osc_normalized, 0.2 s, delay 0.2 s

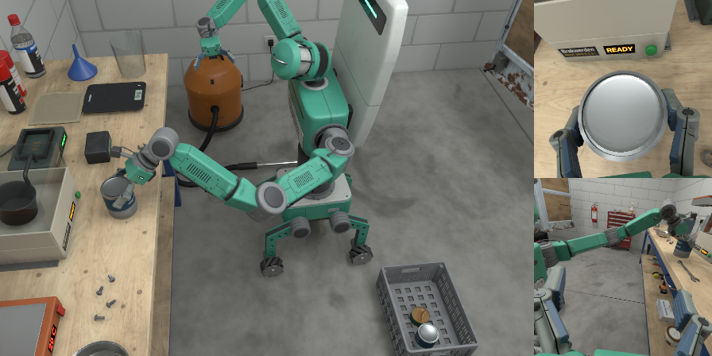R 397 -67 1029, -5 99 -9, 99 4 -9, 116. L 728 447 978, 74 12 -67, 16 -99 0, 86. Base. Camera 440 1381 1998, -11 -67 -74, -99 16 0

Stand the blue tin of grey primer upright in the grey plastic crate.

[0.003, 0.004, -0.001, 0.000, 0.000, 0.000, -1.00, -0.023, 0.002, 0.159, 0.011, -0.002, 0.000, -0.32, 0.000, 0.002, 0.000]
